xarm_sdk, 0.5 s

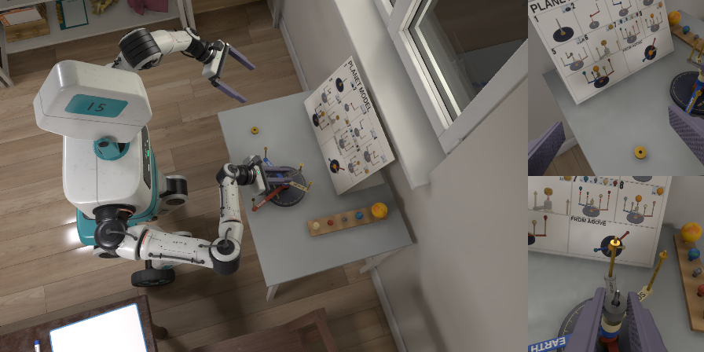R 585 -27 127, 80 12 -59, 14 -99 0, 26. L 481 281 266, 69 -27 -68, -33 -94 4, 128. Base. Camera 387 -583 1646, 7 35 -93, 99 -14 3
right.set_servo_cartesian([584.8, -26.7, 126.6, -179.8, -54.0, 8.0])
right.set_gripper_position(175)
left.set_servo_cartesian([481.0, 281.3, 265.7, 176.9, -47.4, -17.2])
left.set_gripper_position(850)
base.move(0.0, 0.0, 0.0)

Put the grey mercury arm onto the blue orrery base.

right.set_servo_cartesian([585.0, -26.5, 112.3, -179.7, -54.1, 7.9])
right.set_gripper_position(274)
base.move(0.3, 0.0, 0.0)
